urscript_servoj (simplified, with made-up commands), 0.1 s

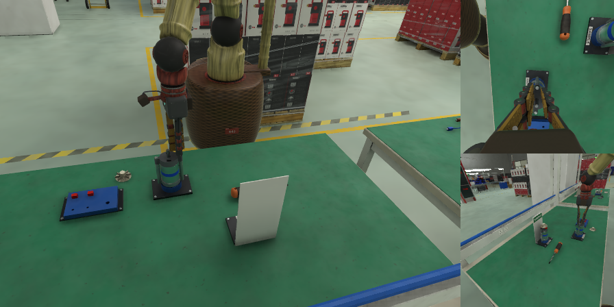R joints 27 11 34 94 0 41 -126, 510 -246 162, 0 0 -100, 99 16 0, 16. Torso joints 244. Base. Camera 1233 -266 677, -77 20 -60, 22 98 4
servoj([0.4733, 0.1922, 0.5893, 1.6378, -0.0039, 0.7167, -2.1995])
rq_move(224)
set_torso([0.244])
set_base([0.000, 0.000, 0.0000])

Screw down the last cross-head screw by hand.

servoj([0.4737, 0.1969, 0.5920, 1.6361, -0.0038, 0.7109, -2.2000])
